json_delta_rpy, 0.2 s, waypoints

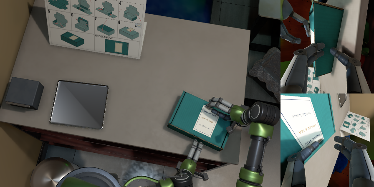R 542 -33 114, 17 82 -55, 19 52 83, 40, tips 0 -31 146, 12 26 146, -12 26 146. L 385 -21 48, 92 -11 -37, -37 4 -93, 14, tips 0 16 145, 12 -15 147, -12 -15 147. Base. Camera 134 137 1365, 28 9 -96, 33 -94 0

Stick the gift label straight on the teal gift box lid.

{"right": {"position": {"x": 0.2, "y": 0.6, "z": -7.1}, "rotation": {"roll": 0.0, "pitch": -0.1, "yaw": 0.0}, "grip": 0.29, "thumb": {"thumb_x": 0.0, "thumb_y": 2.1, "thumb_z": -0.4}, "index": {"index_x": 0.0, "index_y": 0.1, "index_z": -0.1}, "middle": {"middle_x": 0.0, "middle_y": 0.7, "middle_z": 0.0}}, "left": {"position": {"x": 7.5, "y": -0.9, "z": -2.8}, "rotation": {"roll": -0.1, "pitch": -0.1, "yaw": -0.2}, "thumb": {"thumb_x": 0.0, "thumb_y": -0.4, "thumb_z": -0.4}, "middle": {"middle_x": 0.0, "middle_y": -0.1, "middle_z": 0.0}}}
